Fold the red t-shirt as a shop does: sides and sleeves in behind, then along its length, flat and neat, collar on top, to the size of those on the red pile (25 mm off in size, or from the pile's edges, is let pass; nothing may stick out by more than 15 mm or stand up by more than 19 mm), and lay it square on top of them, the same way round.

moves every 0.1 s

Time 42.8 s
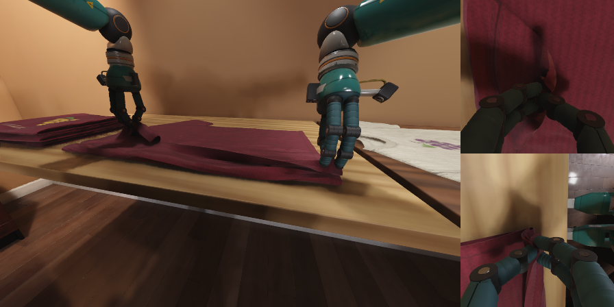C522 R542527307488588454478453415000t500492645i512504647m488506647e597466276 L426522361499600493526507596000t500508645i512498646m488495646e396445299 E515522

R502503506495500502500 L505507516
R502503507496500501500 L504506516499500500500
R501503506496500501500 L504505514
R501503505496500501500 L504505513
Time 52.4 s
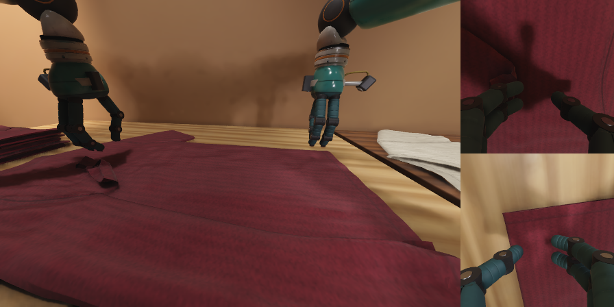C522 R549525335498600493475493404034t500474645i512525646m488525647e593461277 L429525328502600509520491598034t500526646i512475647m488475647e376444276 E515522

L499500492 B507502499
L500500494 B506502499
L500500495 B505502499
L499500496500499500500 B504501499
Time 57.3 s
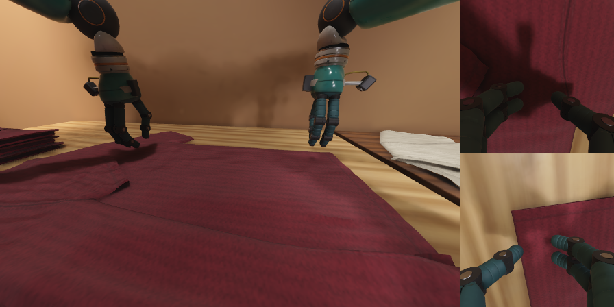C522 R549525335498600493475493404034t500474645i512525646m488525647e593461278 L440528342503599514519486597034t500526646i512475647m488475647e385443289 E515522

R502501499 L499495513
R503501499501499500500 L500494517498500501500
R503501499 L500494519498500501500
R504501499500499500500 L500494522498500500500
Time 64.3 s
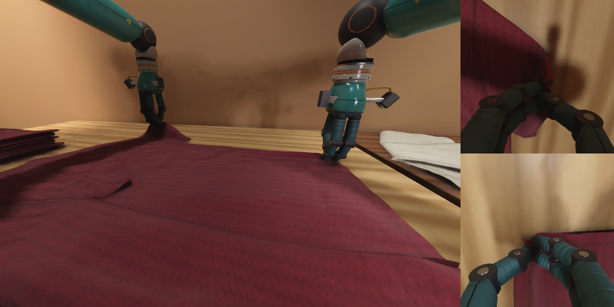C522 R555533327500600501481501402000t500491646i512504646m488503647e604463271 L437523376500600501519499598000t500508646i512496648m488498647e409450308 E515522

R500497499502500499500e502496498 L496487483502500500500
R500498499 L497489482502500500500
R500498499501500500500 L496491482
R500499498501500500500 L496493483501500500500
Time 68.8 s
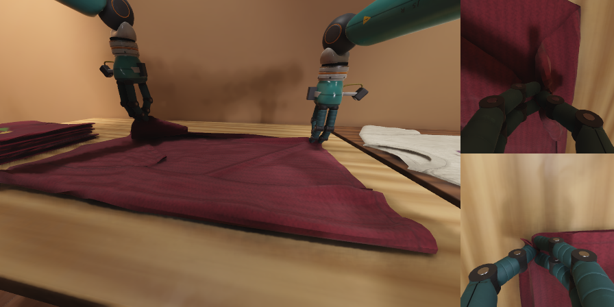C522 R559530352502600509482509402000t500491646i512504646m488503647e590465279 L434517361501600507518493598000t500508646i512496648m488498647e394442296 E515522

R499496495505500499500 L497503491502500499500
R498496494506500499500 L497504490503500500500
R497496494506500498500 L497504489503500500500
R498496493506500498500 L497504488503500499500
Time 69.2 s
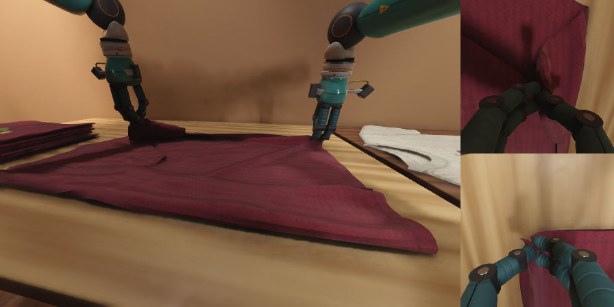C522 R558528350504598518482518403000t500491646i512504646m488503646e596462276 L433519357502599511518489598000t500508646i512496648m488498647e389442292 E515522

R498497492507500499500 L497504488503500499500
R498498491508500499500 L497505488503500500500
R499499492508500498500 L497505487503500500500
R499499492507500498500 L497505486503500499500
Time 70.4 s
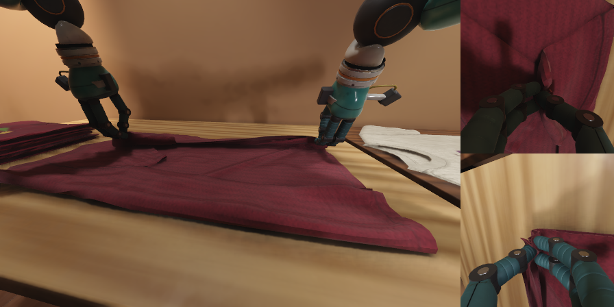C522 R556528339510586549484550415000t500491646i512503646m488503646e609461266 L429525341504597524518476595000t500507646i512496648m488498647e376444278 E515522

R498504492506500499500 L498504491502500499500
R498504493505500499500 L499503491502500500500
R499504494504500499500e502500498 L499503492
R499504495503500500500 L499503494501500500500
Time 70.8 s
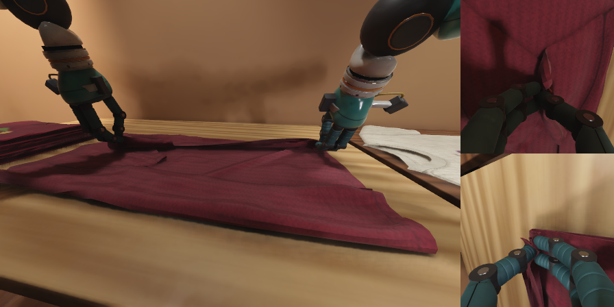C522 R556529336511582556485557419000t500491646i512503646m488503646e611462265 L429526337505596527518473595000t500507646i512496648m488498647e374445274 E515522

R499502497502500500500 L499502497
hold
L500499500
hold
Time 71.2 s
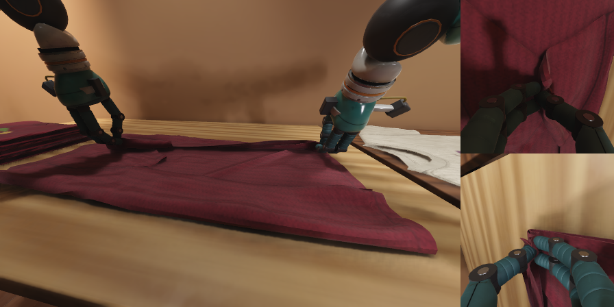C522 R556530335511581558485559420000t500491646i512503646m488503646e611462265 L428527336505596527518473595000t500507646i512496648m488498647e374445274 E515522

L500500500
hold
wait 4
R500500498 L499500497
R500500496 L499501494501500500500
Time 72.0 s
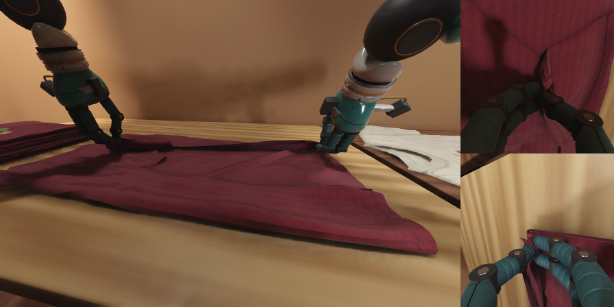C522 R556530335511581557485558420000t500491646i512503646m488503646e611462264 L428527335505596527518472594000t500507646i512496648m488498647e374445273 E515522

R500501494 L498502491
R499501493 L498502489
R499501492 L497503488501500500500
R499500492 L498503487
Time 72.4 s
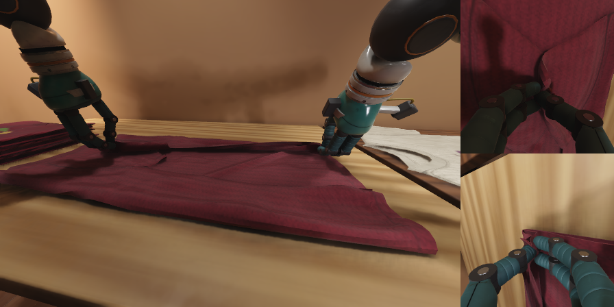C522 R555530332511581557485558420000t500491646i512503646m488503646e612463264 L427528330505596529518471594000t500507646i512496648m488498647e372445270 E515522

R498500492 L497503486
R498500492 L497503487501500499500
R499501492 L497503488
R499501493 L498502489
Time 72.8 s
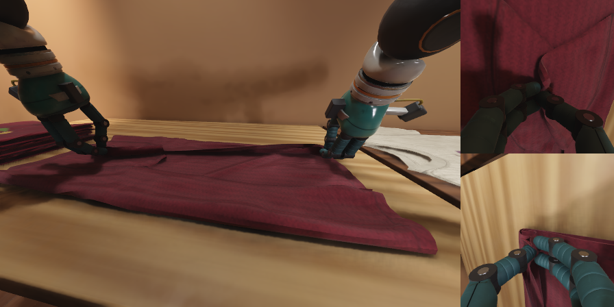C522 R555531328511581557485559420000t500491646i512503646m488503646e613463263 L426529325506595530517470594000t500507646i512496648m488498647e369446265 E515522

R499501494 L498502490
R499500495 L499502492501500500500
L499501496
hold
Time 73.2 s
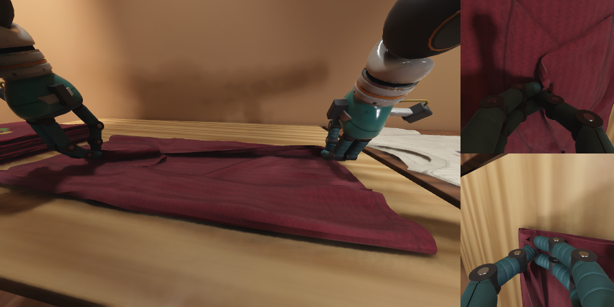C522 R554531327511581557485558420000t500491646i512503646m488503646e614463262 L426530322506595531517469593000t500507646i512496648m488498647e368446262 E515522

hold
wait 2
L500500500499500501500
R500500500497500500500t500523487i500484491m500484491 L500500500496500501500t500477486i500520489m500517490
R500500499492500501500t500507495i500500497m500500497 L500500499493500501500t500494494i500503495m500501496
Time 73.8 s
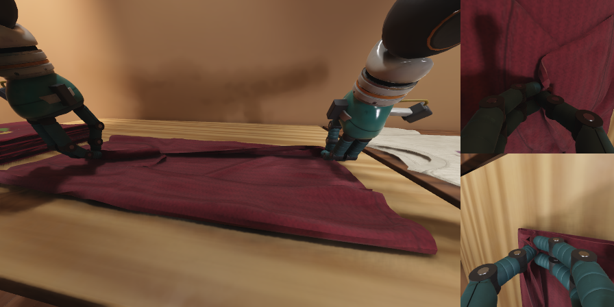C522 R554531326511582556485557419000t500491646i512504646m488503646e613463263 L426530322505596528517471594000t500507646i512496648m488498647e369446263 E515522

R500499499489500503500t500489499i500516500m500516500e497490502 L500500498489500502500t500512499i500485498m500483499
R499498497487500503500t500484500i500520500m500520500 L500501497487500503500t500518500i500481499m500478500
R499498495486500503500t500481501i500521501m500522501 L501501495487500503500t500521502i500478500m500477501
R498499493485500503500t500489501i500512501m500512501 L501501492487500503500t500512501i500488501m500487501
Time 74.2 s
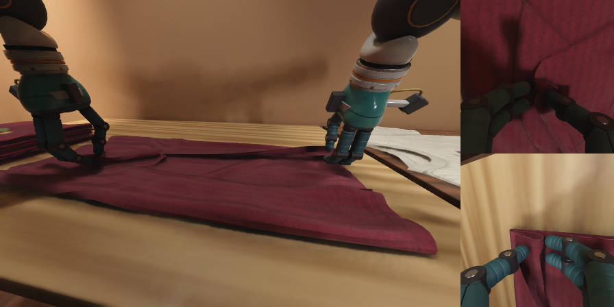C522 R554530325508591540483540410026t500478645i512521646m488520646e612459264 L426530320502599511518489598025t500522645i512480646m488480646e371445269 E515522

R498500491484500503500t500496500i500504500m500504500 L501501490486500502500t500504500m500496500
R498500489484500503500 L501501488486500502500
R497500487484500504500t500501500i500499500m500499500 L501501486488500502500t500499500i500501500
R496500486485500504500 L502501485491500502500
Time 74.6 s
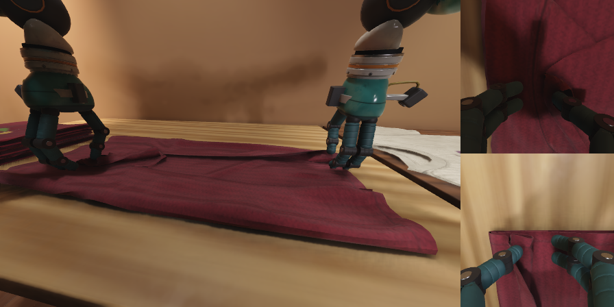C522 R553531319503599517482517403034t500474645i512525646m488525646e610459265 L426530315499600491518509598034t500526645i512475647m488475646e374445275 E515522

R495500484485500503500 L501501483494500502500
R495500484486500503500 L501500482496500501500
R495500484488500502500 L501500481
R496500484491500501500 L501500481
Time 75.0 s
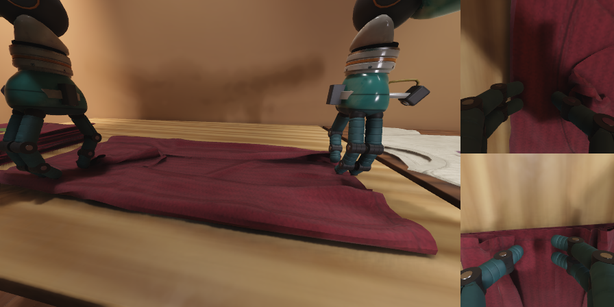C522 R551531312499600496482496402033t500474645i512525647m488525647e608460267 L427531307497599484518516597033t500526645i512475647m488475646e374445274 E515522

R496500484494500501500 L501500482
R496499484497500501500e502496498 L501499482
R497496486 L501496484
R498491489 L500493486
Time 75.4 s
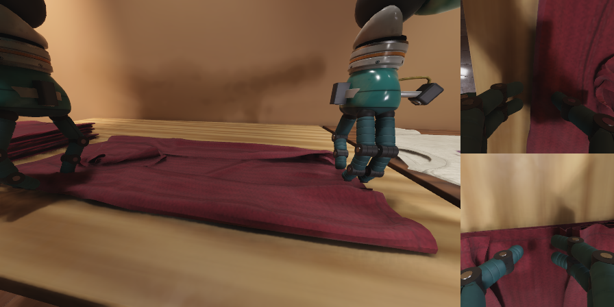C522 R549530305498600490482490402033t500474645i512525647m488525647e609458266 L427530299497599485518516597033t500526645i512475647m488475646e371445269 E515522

R498487492501500500500 L500489489
R498486494503500499500 L500486492
R499485497504500499500 L500485496
R500487499504500499500 L500487498
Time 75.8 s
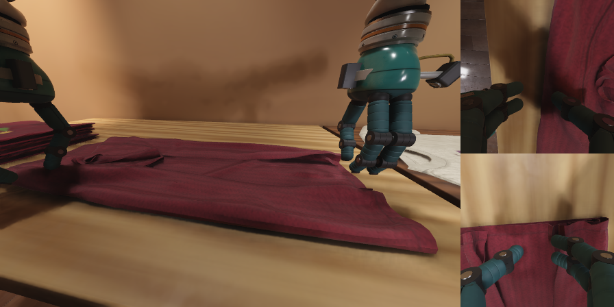C522 R549524302499600494482494402033t500474645i512525647m488525647e611455264 L427524295497599485518515597033t500526645i512475647m488475646e370445265 E515522

R500492500 L500492500
R500497500501500500500
hold
hold
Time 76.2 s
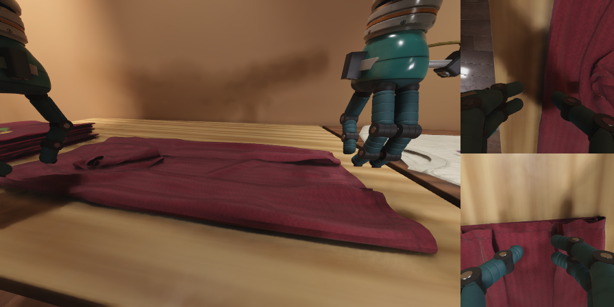C522 R549521302500600497482497402033t500474645i512525647m488525647e611454263 L427522295497599485518516597033t500526645i512475647m488475646e369445264 E515522

hold
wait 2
L500497506502500500500
L500495512503500500500
L500493517504500499500
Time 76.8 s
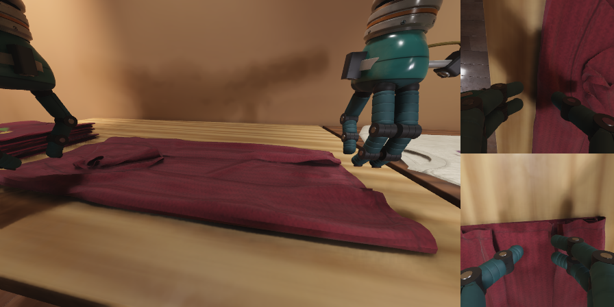C522 R549522302500600497482497402033t500474645i512525647m488525647e611454263 L427521299497599487518513598033t500526645i512475647m488475646e370445265 E515522

L500492519505500499500
L499492521505500499500
L500493524506500499500
L500495526506500499500
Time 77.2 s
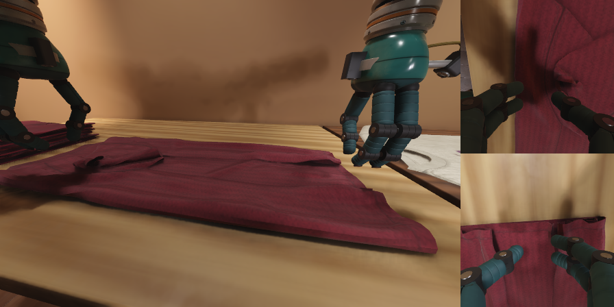C522 R549522302500600497482497402033t500474645i512525647m488525647e611454263 L427517309499600496518504598033t500526645i512475647m488475646e370444266 E515522

L500497527506500499500
L500498527506500499500
L500499527506500499500
L500500527506500499500
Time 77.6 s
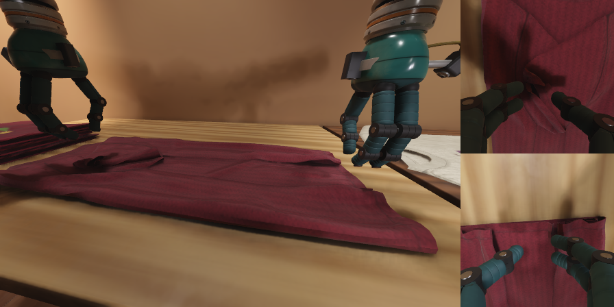C522 R549522302500600497482497402033t500474645i512525647m488525647e611454263 L427517321501600504518496598033t500526645i512476647m488475646e372444270 E515522

L500500526506500499500
L500500523505500499500
L500500521504500499500
L500500518504500499500
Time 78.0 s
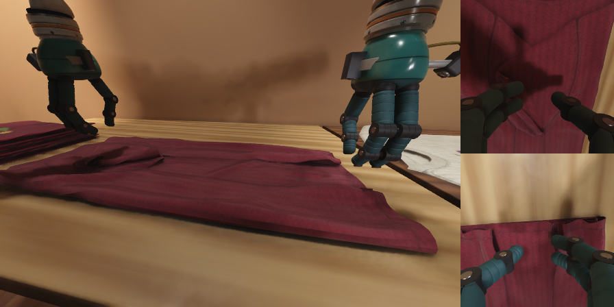C522 R549522302500600497482497402033t500474645i512525647m488525647e611454263 L427517331502599511518489598033t500526645i512476646m488475646e374444273 E515522

L500500515504500499500
L500500509
hold
hold
hold
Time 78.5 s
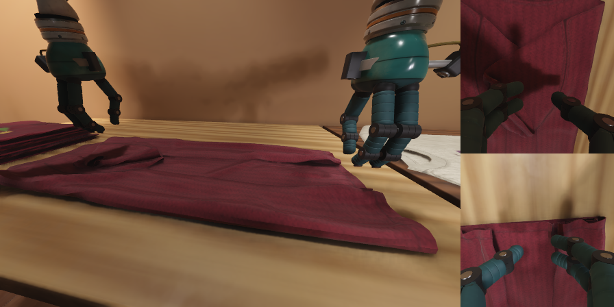C522 R549522302500600497482497402033t500474645i512525647m488525647e611454263 L427517334503599514518486597033t500526645i512476646m488475646e374444274 E515522

L501502501500498500500
L503503503500495501500
L504504505501492501500
L504505505501490501500
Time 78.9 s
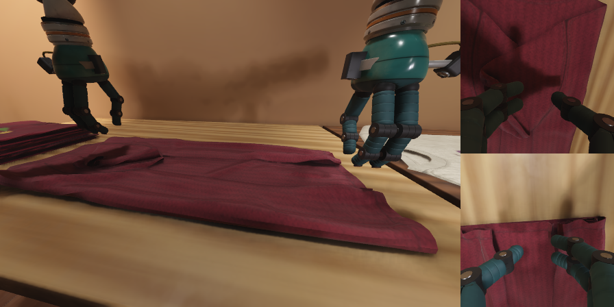C522 R549522302500600497482497402033t500474645i512525647m488525647e611454263 L428518336501599515511485598033t500526645i512476647m488475646e375444276 E515522

L504507504501489501500
L504509503501489501500
L504510502501489501500e506498508
L504510500501488501500
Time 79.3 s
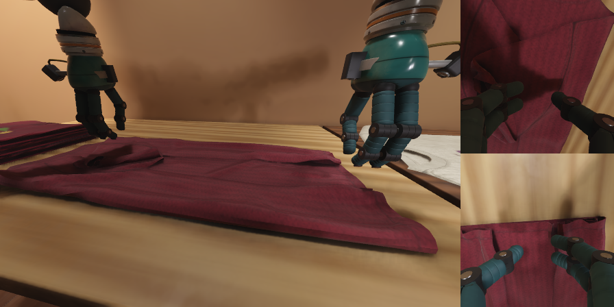C522 R549522302500600497482497402033t500474645i512525647m488525647e611454263 L429522337497599515495484599033t500526645i512476646m488475646e378445280 E515522

L504510500501488501500
L503512498501488500500
L502512497501489499500
L502511495501491499500
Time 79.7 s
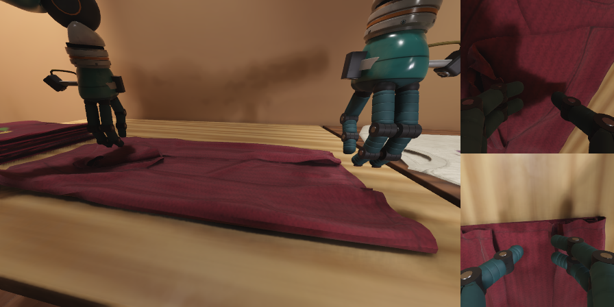C522 R549521302500600497482497402033t500474645i512525647m488525647e611454263 L431526336494598516477483596033t500526645i512476646m488475646e380445283 E515522

L502510495501492499500
L502509495500493499500
L502505494
L503501492
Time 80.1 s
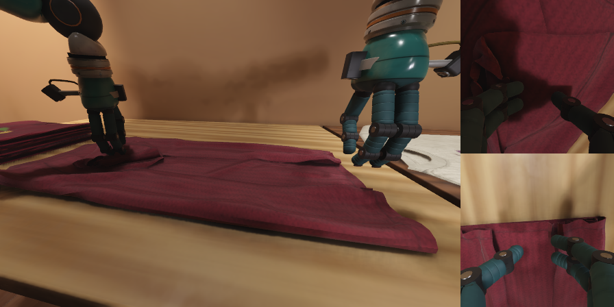C522 R549521302500600497482497402033t500474645i512525647m488525647e611454263 L432530334493598516468483593033t500526645i512476646m488475646e380446284 E515522

L503500491
L504500491
L504500490
L504500489
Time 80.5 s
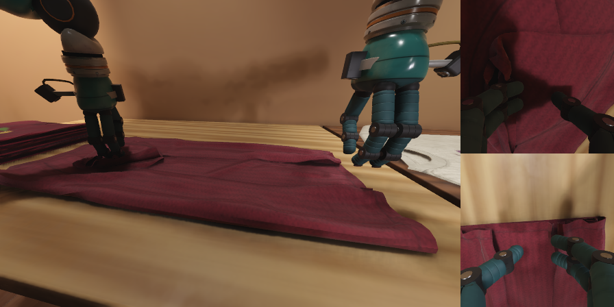C522 R549521302500600497482497402033t500474645i512525647m488525647e611454263 L433530330493598516468483593033t500526645i512476647m488475646e379446283 E515522

L505500488
L505500487
L505500487
L505500487
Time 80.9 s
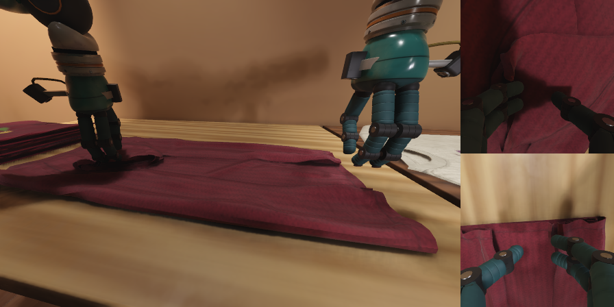C522 R549521302500600497482497402033t500474645i512525647m488525647e611454263 L436530324493598516468483593033t500526645i512476646m488475646e379446282 E515522

L505500488
L505500488
L505500488
L505500488
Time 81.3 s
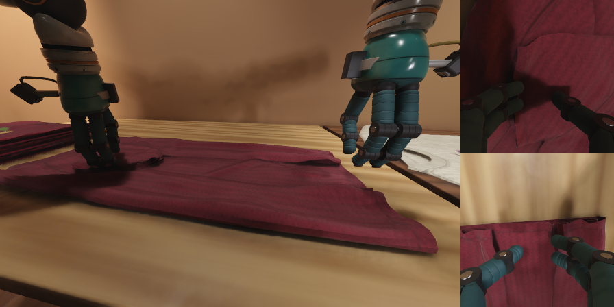C522 R549521302500600497482497402033t500474645i512525647m488525647e611454263 L438530319493598516468483593033t500526645i512476646m488475646e378446281 E515522

L505499488
L504497489498500499500
L504494491497499498500
L504491492497499499500
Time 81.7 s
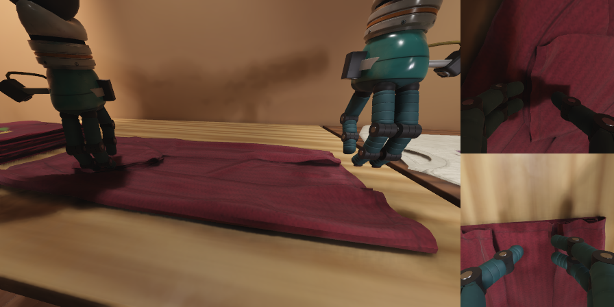C522 R549521302500600497482497402033t500474645i512525647m488525647e611454263 L440528314494599514467485593033t500526645i512476646m488475646e378445281 E515522

L502489495497500499500
L501489497496500499500
L501491499497500499500
L500491500498500499500
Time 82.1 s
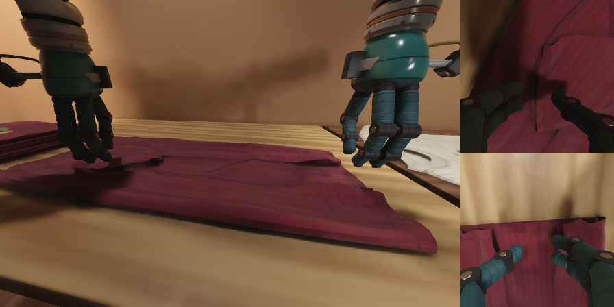C522 R549521302500600497482497402033t500474645i512525647m488525647e611454264 L441524313496599509467490594033t500526645i512476646m488475646e377444280 E515522

L500491500498500499500
L500492500498500499500
hold
hold
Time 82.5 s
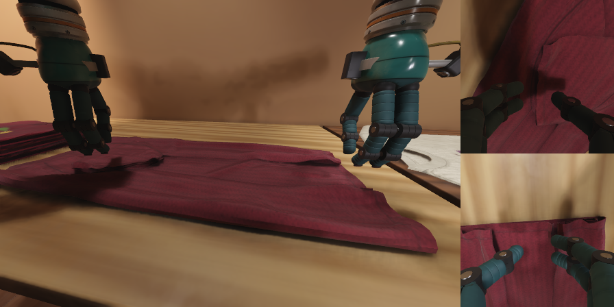C522 R549521302500600497482497402033t500474645i512525647m488525647e611454263 L441521313497600507467493594033t500526645i512476646m488475646e377444278 E515522

hold
B499500495
B494502482
B488504465
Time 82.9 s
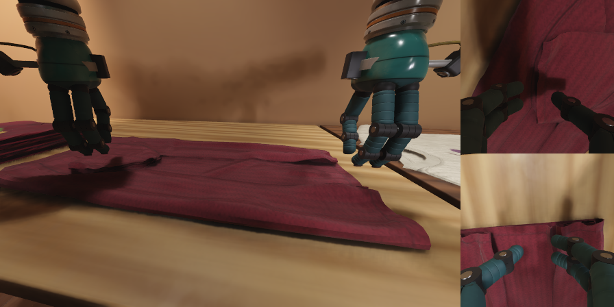C522 R549522302499600496482496402033t500474645i512524647m488525647e611453263 L441521312497600507467493594033t500526645i512476646m488475646e377444278 E515522

B483505449
R500499499 B481506440
B480506439
B482506445
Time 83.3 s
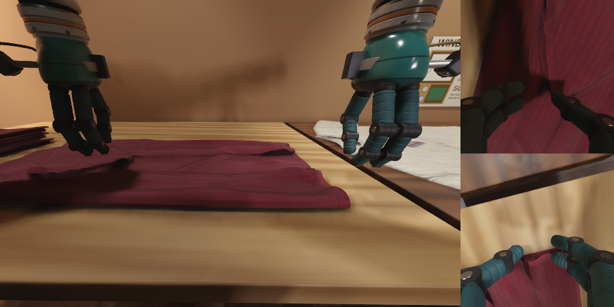C522 R549521302499600497482497402033t500474645i512524647m488525647e611454263 L441521312497600507467493594033t500526645i512476646m488475646e377444279 E515522

B486505457
B492503474
hold
hold
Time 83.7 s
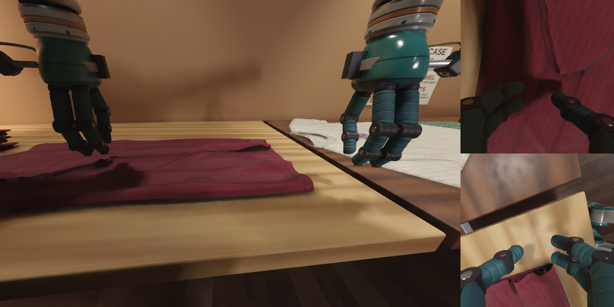C522 R549521303499600497482497402033t500474645i512524647m488525647e612454264 L441521312497600507467493594033t500526645i512476646m488475646e377444279 E515522

hold
hold
hold
R499499500500502500500t500498500i500502500m500502500 L505499504500503500500t500502500i500498500m500498500
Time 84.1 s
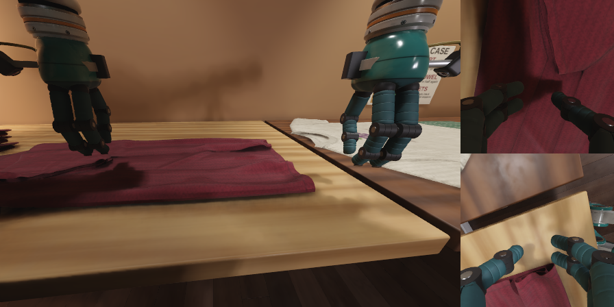C522 R549521303500600497482497402033t500474645i512524647m488525647e611454264 L441521312497600507467493594033t500526645i512476646m488475646e377444279 E515522

R498499501500504500500 L511498509499506500500
R497498502500505500500 L514497511499507500500
R496497502501506500500 L515497512499508500500
R495497501501507500500 L517497512499509500500
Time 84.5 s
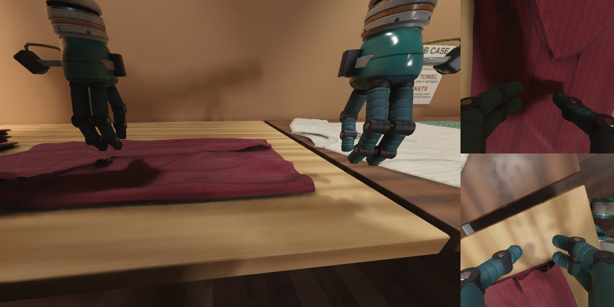C522 R548520303499600497475497403037t500473645i512526647m488526647e611453264 L446520317498600506477494597037t500528645i512474647m488474646e381444284 E515522

R495498501500507500500 L518497513500509500500
R496498502500507500500 L518498514500510500500
R496498502500507500500 L519498514499511500500
R495497502501508500500 L521497515499511500500
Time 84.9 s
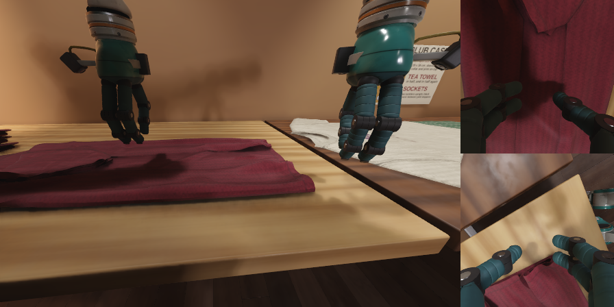C522 R546520304499600498464498407037t500473645i512526647m488526647e609453265 L454519323498600505492495600037t500528645i512474647m488473646e388444292 E515522

R495497502501509499500 L522497515499512499500
R495498502501509499500 L522497515499512499500
R494498502500509500500 L522498515499513500500e522498516
R494498502500509500500 L523498515499513500500
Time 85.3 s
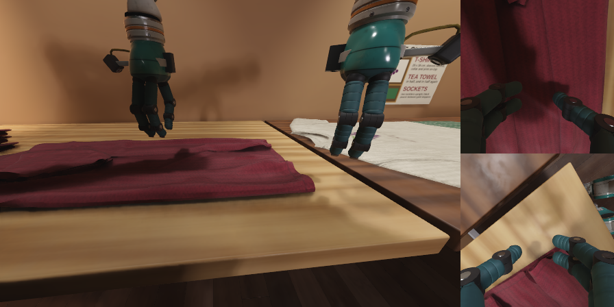C522 R543518305500600499452499412037t500473645i512526647m488526647e608452267 L464518330499600503511497599037t500528645i512474647m488473646e397444300 E515522

R494499502501509500500 L524498515499513500500
R494499502501510500500 L524499515499514500500
R494499502501510500500 L524499513499515500500
R494500501500511500500 L524499512498515500500
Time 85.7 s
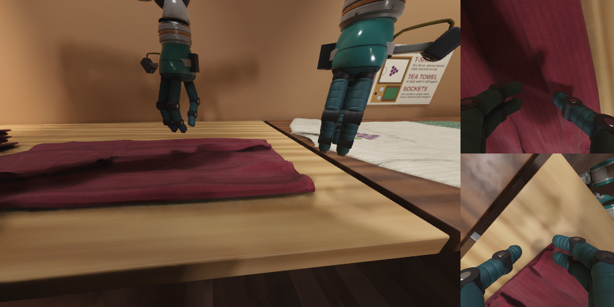C522 R541518306500600500440500420037t500473645i512526647m488526647e606451268 L474517336500600501532499595037t500528645i512474647m488473646e407445306 E515522

R494500501500511500500 L524500512499515500500
R494500502500510501500 L524501511499515500500
R494500502499511501500 L524500510499515501500
R494501502499511501500 L524500510500515501500
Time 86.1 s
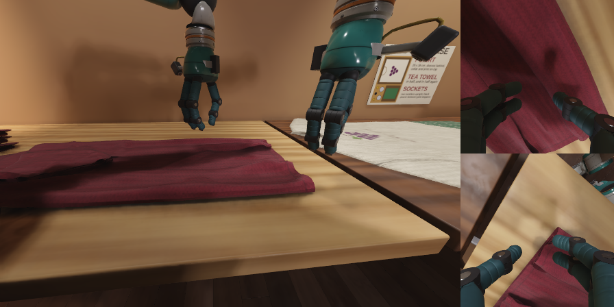C522 R538518306499600499427499432037t500473645i512526647m488526647e604452270 L485517341499600499552502585037t500528645i512474647m488473646e419447311 E515522

R494501502500510501500 L524501510500515501500
R494501502500511502500 L524502510500515501500
R494502502499511502500 L523502509499515501500
R494502501499510501500 L522502509499514501500
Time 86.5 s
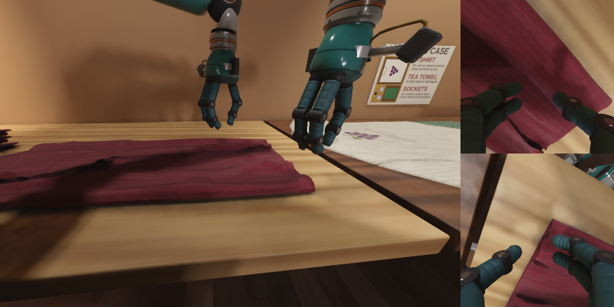C522 R535519307497600499417497445037t500473645i512526647m488526647e602452271 L495517345497600498571503571037t500528645i512474647m488473646e431449315 E515522

R495502501500510501500e496497502 L522503508500514500500
R495502502500510501500 L522503508500514500500
R495502502499510501500 L521503507500514501500
R495503501499510501500 L520504506500513501500
